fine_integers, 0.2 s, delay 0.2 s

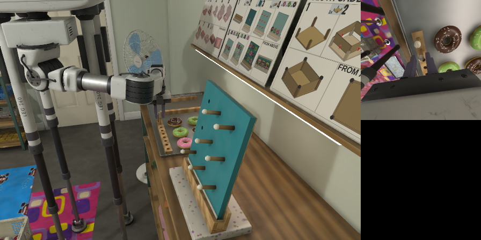R 42 414 871, -1 -1 -100, -4 100 -1, 24. Base. Camera 1241 321 1430, -89 15 -44, 17 98 -2
4234,41364,87137,636,-31344,185,2395,0,0,0

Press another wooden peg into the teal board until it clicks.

4208,41403,85180,637,-31361,51,0,5,-3,-1
